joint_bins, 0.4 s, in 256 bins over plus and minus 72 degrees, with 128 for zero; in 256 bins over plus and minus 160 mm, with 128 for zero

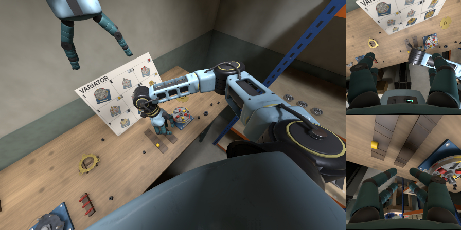R joints 78 29 -97 102 -92 101 -61, 362 -130 98, -28 -29 -91, 72 -69 0, 24, tips 19 -20 131, 19 20 131, -19 20 131, -19 -20 131. L joints 137 1 -115 59 -39 98 -39, 472 -3 454, 0 0 -100, 0 -100 0, 112, tips 19 66 131, 19 -66 131, -19 -66 131, -19 66 131. Torso joints 781. Base. Camera 117 -33 619, 49 -25 -83, -45 -89 0

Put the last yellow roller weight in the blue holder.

120 122 130 125 129 118 160 55 128 128 128 128 128 128 128 128 128 128 128 128 128 128 128 128 128 128 128 255 128 128 128 128 128 128 128 128 128 128 128 128 128 128 128 128
